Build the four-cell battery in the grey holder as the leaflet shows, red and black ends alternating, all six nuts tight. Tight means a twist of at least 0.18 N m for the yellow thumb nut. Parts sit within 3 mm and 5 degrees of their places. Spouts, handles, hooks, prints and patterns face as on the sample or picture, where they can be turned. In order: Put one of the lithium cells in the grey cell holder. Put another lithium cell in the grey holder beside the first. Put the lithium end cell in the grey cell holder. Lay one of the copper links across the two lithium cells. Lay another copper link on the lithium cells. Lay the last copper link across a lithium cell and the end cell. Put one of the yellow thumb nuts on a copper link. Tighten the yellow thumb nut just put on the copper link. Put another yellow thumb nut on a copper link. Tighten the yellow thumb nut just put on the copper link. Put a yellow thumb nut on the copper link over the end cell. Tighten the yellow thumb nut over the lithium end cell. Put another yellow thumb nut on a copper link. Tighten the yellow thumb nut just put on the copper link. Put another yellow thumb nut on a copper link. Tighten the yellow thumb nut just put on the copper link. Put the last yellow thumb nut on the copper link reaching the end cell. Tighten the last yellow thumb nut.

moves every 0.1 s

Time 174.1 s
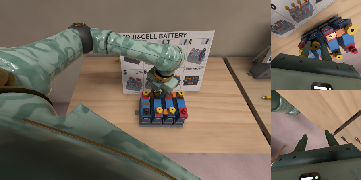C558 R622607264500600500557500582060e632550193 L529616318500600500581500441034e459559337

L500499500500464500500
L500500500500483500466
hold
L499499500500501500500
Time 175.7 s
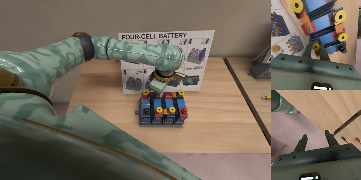C558 R622607264500600500557500582060e632550193 L529616317500600500434500425024e459565335

L498499501500557500500
L499499501500556500500
L499499501500556500500e500510495
L499499501500556500500
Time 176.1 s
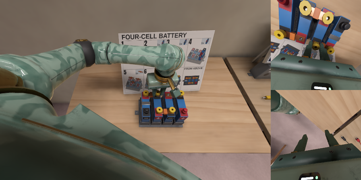C558 R622607264500600500557500582060e632550193 L529616317500600500400500498024e458570332

L499499501500556500500
L499499501500557500500e500510494
L499499500500556500500
L499499500500556500500
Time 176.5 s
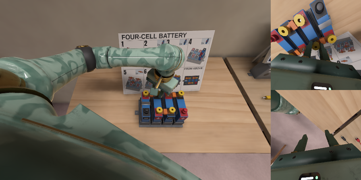C559 R622607264500600500557500582060e632550193 L529616317500600500432500573024e458574330

L500499500500556500500e502512492
L500499500500556500500
L500499500499556500500
L500499499499556500500e502511492
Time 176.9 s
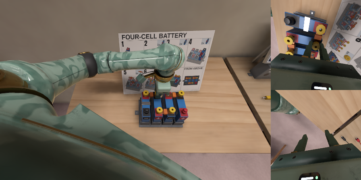C559 R622607264500600500557500582060e632550193 L529616318500600500509500600024e459579327

L500499499500556500500
L500499499499552500500
L500499499499533500500e502507493
L499499498500512500500
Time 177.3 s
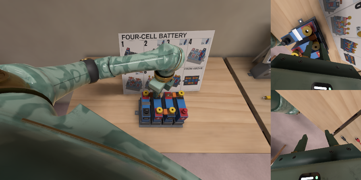C559 R622607264500600500557500582060e632550193 L529616318501600500564499577024e460584323

hold
hold
L499499499499499500510
L500499499499494500500
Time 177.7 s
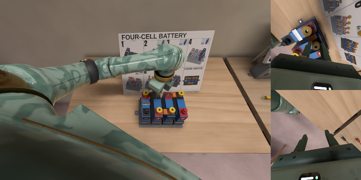C559 R622607264500600500557500582060e632550193 L529616318501600500563500577034e460584323

L500499499500475501500
L499500500500456501500
L499500500500447500500e497490509
L500499500500445500500
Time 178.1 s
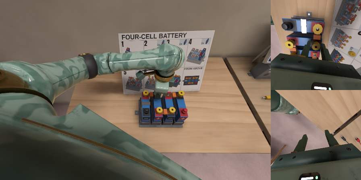C559 R622607264500600500557500582060e632550193 L529616317500600500505500600034e459580326

L500499500500444500500e499490507
L500499500501444500500
L500500500500445500500
L500500500500446500500e499491506
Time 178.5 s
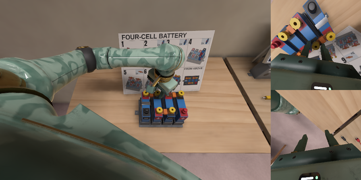C558 R622607264500600500557500582060e632550193 L529616318500600500429501571034e459575330

L499499500500445500500
L499499500500445500500
L500499500500445500500e500491505
L500499500500445500500
